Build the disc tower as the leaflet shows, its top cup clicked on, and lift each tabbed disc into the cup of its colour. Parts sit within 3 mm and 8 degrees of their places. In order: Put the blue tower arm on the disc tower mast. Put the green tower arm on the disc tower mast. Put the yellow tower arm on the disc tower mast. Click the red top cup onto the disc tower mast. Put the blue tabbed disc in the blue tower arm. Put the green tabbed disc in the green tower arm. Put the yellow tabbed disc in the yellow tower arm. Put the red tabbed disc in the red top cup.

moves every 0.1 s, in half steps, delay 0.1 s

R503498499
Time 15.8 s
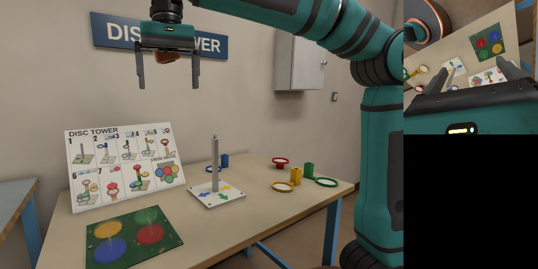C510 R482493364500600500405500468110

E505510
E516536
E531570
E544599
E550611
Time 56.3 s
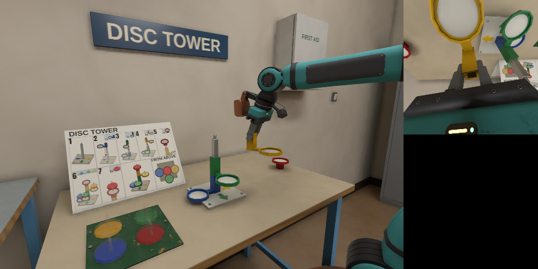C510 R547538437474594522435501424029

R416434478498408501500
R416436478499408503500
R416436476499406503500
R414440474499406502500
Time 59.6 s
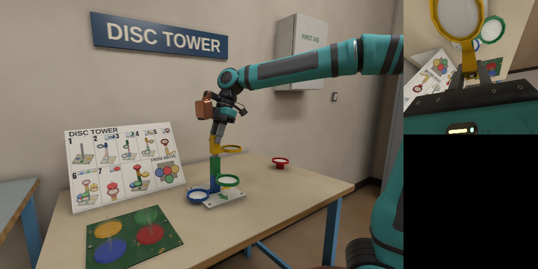C510 R511540427470594483550500413029

R503516499
hold
hold
hold
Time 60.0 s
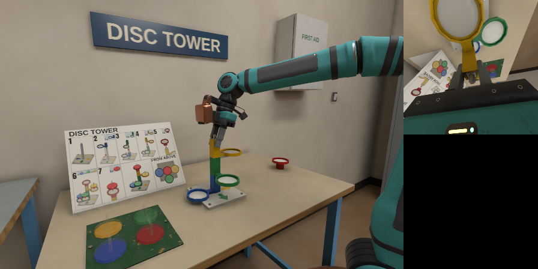C510 R511543427470594483550500413029

hold
R501498498500500500512
hold
hold
hold
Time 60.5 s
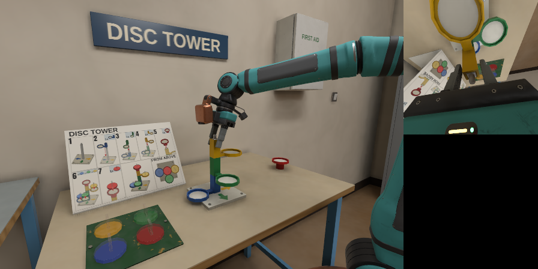C510 R511543427470594483550500413041

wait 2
R519496507500502500540
R538494515500504500540
R562492529500508500540
R579492538500516500538
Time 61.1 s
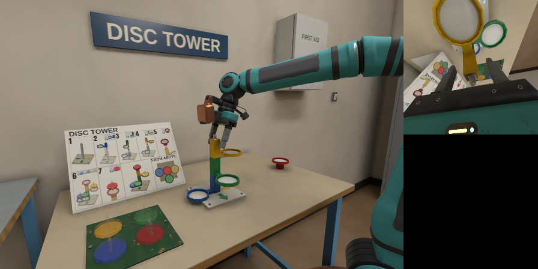C510 R514543428470594483549500413079

R598498555500526500500
R614506568501536498500
R623514576501546498500
R624520580501552498500
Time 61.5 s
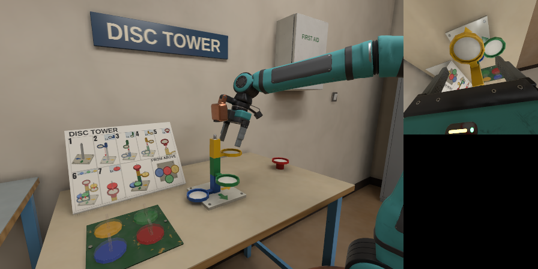C510 R528543437468594487537500407106

R624526581503558499500
R622530583502562499500
R620532584502564498500
R617534583502564498500
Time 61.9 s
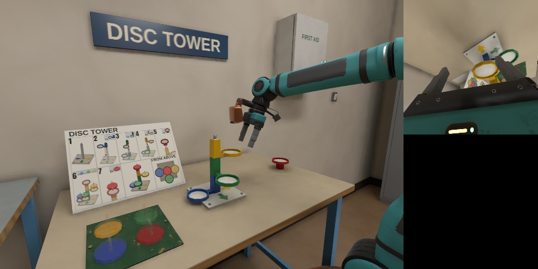C510 R547547449465594497508500400106

R613534584502566498500
R612536582502566498500
R614540583502566498500
R616542584502564498500
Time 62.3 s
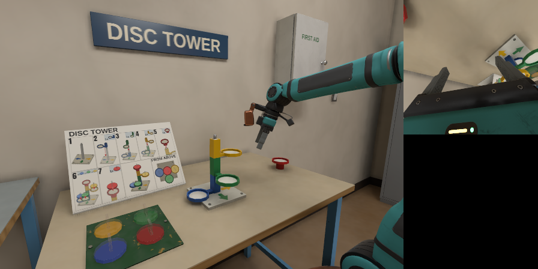C510 R564552462466594509473500404106

R618546584502562499500
R618548585502560499500
R619554585502558499500
R619558584501554497500
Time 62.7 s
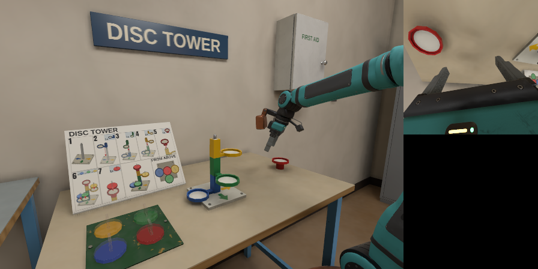C510 R582559475471594519444499417106

R610560578500546497500
R597560570500536497500
R574552553501524499500
R554540536501514499500
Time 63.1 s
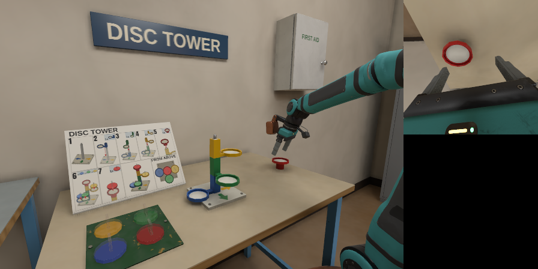C510 R599569487477594525426499433106

R531524522
hold
hold
hold
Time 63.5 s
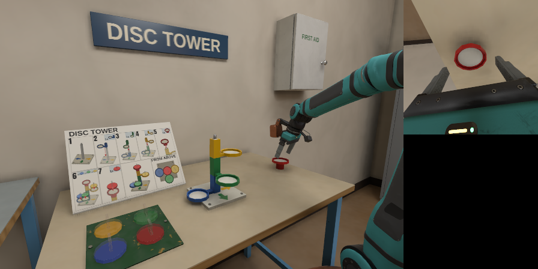C510 R604573491478594526423500436106

hold
R496518502
R492536506500502500500
R490550510
R488550511
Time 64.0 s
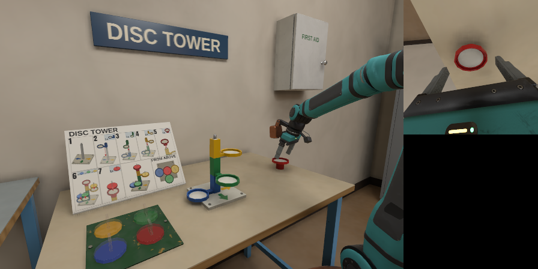C510 R603575492478594526423500436106

R491540508
R492530507
R496518505
hold
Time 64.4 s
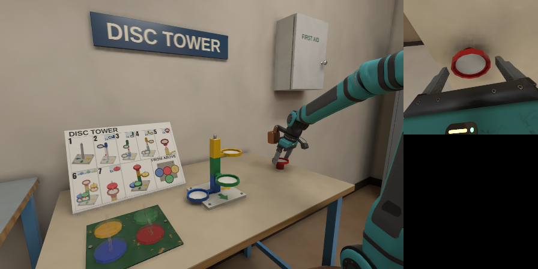C510 R602582493478594526422500437106

R500502500
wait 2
R500498497
hold
R498498496
hold
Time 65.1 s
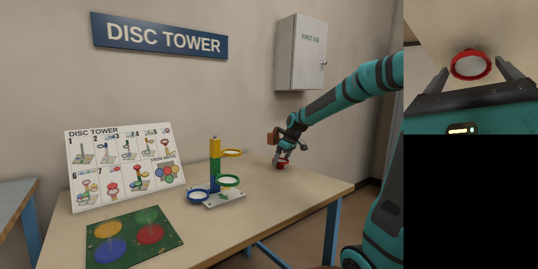C510 R602584494478594526422500437106

hold
hold
hold
R500498497501500498462
hold
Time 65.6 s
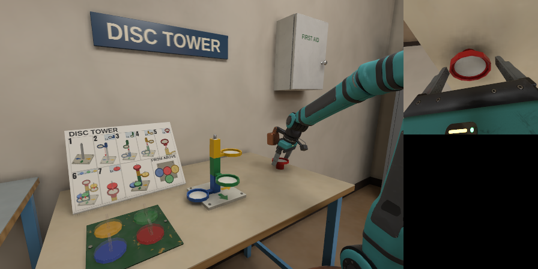C510 R601584494478594526422500437106

hold
hold
R500498500
hold
hold
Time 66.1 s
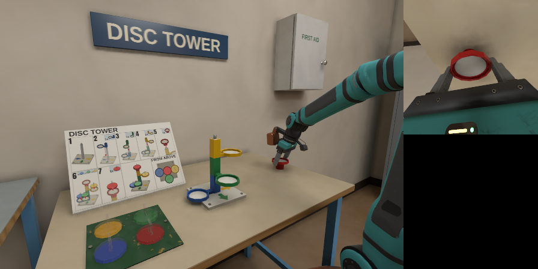C510 R601584493479594527422501437082

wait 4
R503498500
hold
hold
hold
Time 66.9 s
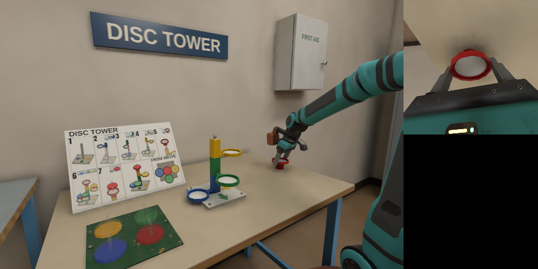C510 R601584494479594527422500437082

R494480495
R484464487500498500500
R463448470500496500500
R437440451500492500500
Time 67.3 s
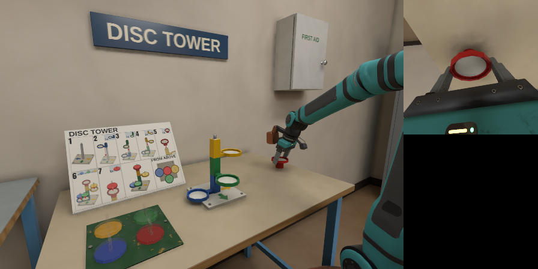C510 R600581493479594527423500437082

R409430431500488500500
R388420416502486501500
R377414407500486503500
R371410401500484503500
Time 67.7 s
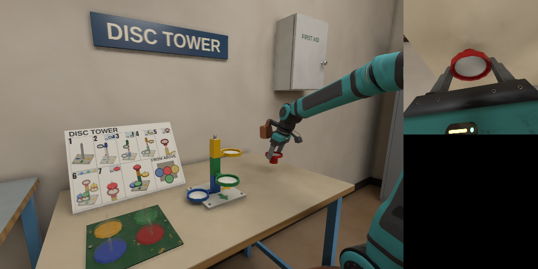C510 R587571483478594526426501433082

R370408401499484501500
R372404402499484501500
R373402403499486501500
R374400402499486501500
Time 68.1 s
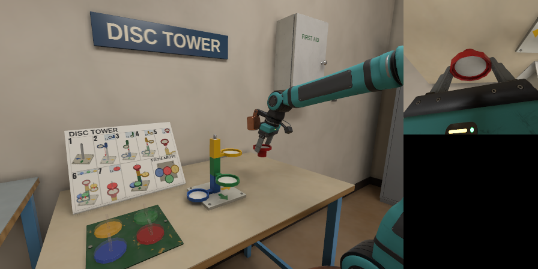C510 R567557468476594524432501427082

R374398404500486503500
R374396403500486503500
R374396402500486503500
R373400403498486501500
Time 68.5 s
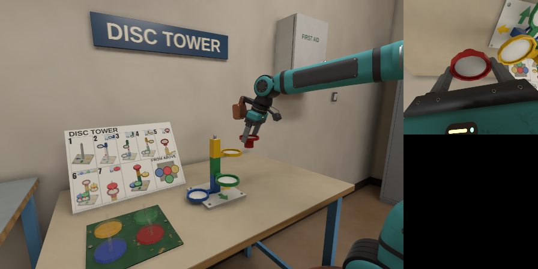C510 R548542454474594523437501422082

R372404403498484501500
R374412405498484501500
R382428413498486501500
R394444423498488501500
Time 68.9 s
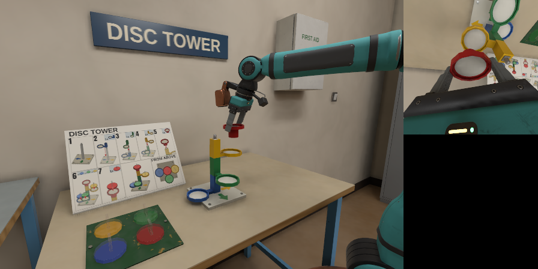C510 R528528440473594520443501418082

R411462437498490501500
R428476449498490501500
R448488462499492503500
R463494474499494503500
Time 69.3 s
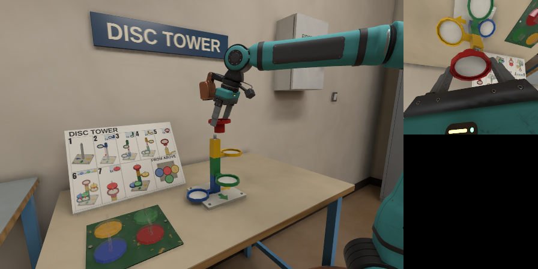C510 R515522430472594518448501415082

R478498483
hold
hold
hold
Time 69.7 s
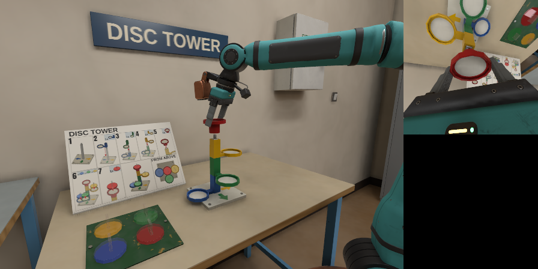C510 R511522428471594518450500414082

hold
R502502499
R502506499
R503510498
R503512498
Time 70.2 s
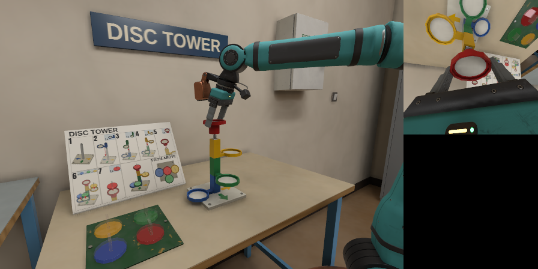C510 R511523428470594518450500414082

R503514498
R502514499
R502518499
R501522497
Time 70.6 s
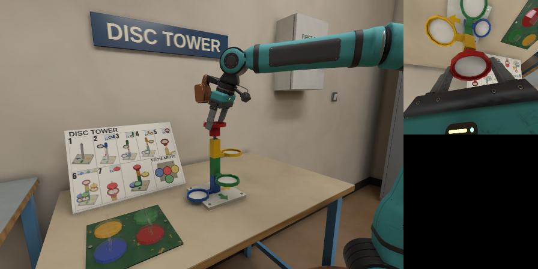C510 R511525428471594518450500414082

R501524497
R501522497
R501520497
R499522498499500498500
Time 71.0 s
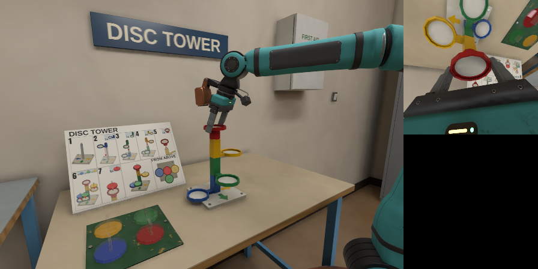C510 R511528428470594518450500414082

R499522498
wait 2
R499514498
R499506498
R499500498
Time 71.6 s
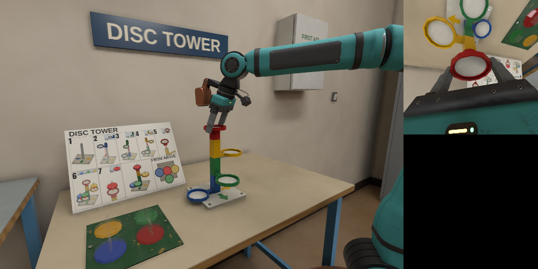C510 R511528428470594518450500414082

R499494498
R499492498
hold
hold
hold
R501496497500500500500
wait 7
R502498499500500500512
hold
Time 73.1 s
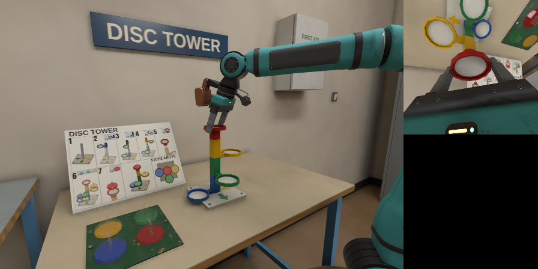C510 R511528428470594517450500414082

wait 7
R503498498
hold
hold
hold
R485492506500502500500
R466488517500504500500
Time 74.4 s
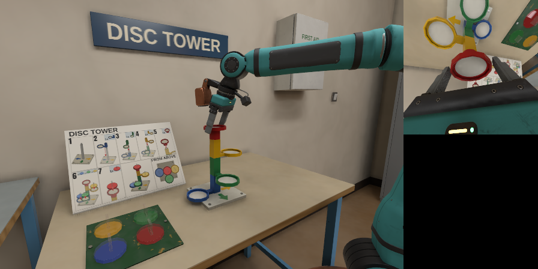C510 R511528428470594517450500414094

R441488530500508500500
R419490536500512500500
R396494528501518502500
R375500512501522502500
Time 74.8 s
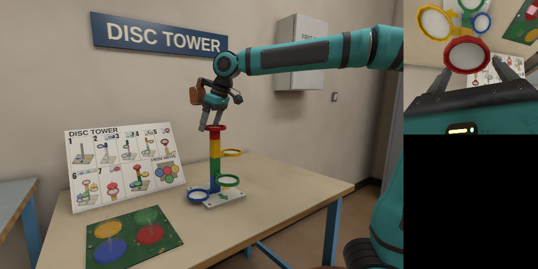C510 R504526431471594518447500415094

R365510477501526502500
R367520440501528502500
R382528401501528502500
R400534375503528503500
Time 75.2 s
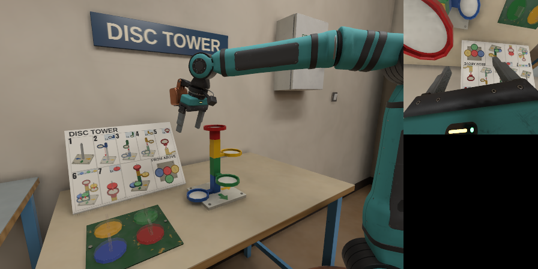C510 R484528431473594522436500423094

R419538355503526503500
R432542346503524503500
R441546339501520501500
R446550339500520503500
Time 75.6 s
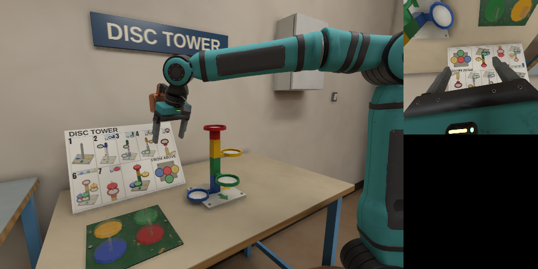C510 R470534411476593527426501433094

R447556340499518502500
R446564344499518502500
R445574348500516500500
R443586353500514500500
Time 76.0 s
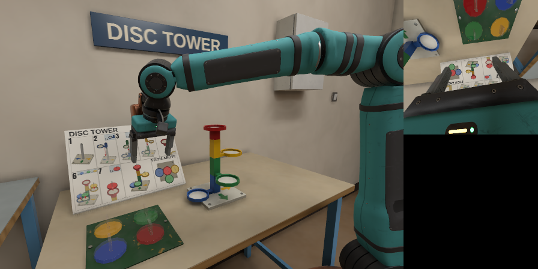C510 R461542386478593530419500441094

R443596361500512500500
R443606372499512502500
R448608391
R456602412499506502500
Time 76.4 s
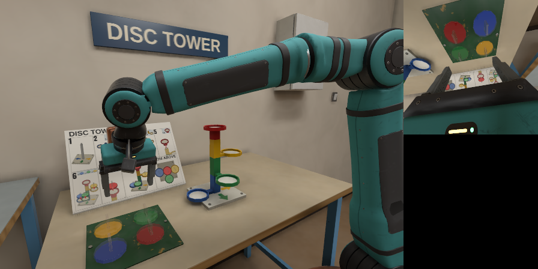C510 R451556364481593532415501448094

R467582438
R478560459
R488534477
hold
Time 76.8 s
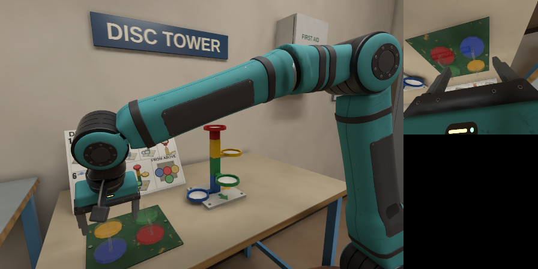C510 R445571353481593533413500450094

hold
hold
hold
R499516506500500500460
R495534513500500500460
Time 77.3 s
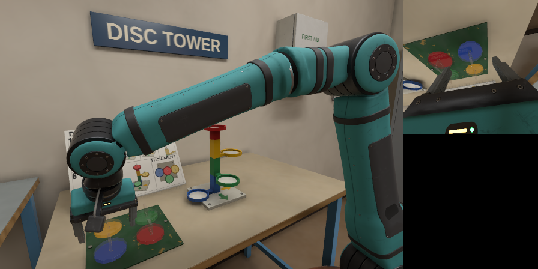C510 R444573351481593533413500450094

R490548517500498500460
R490548517500498500468
R494538515
R496530511500500500500
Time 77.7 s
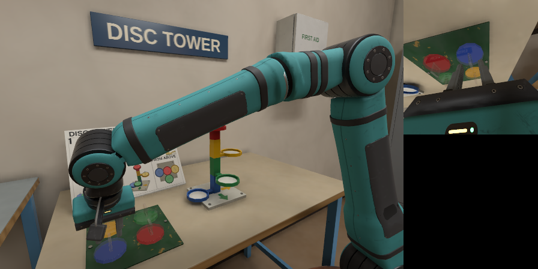C510 R443579353481593532414500449030

hold
hold
hold
R502498501
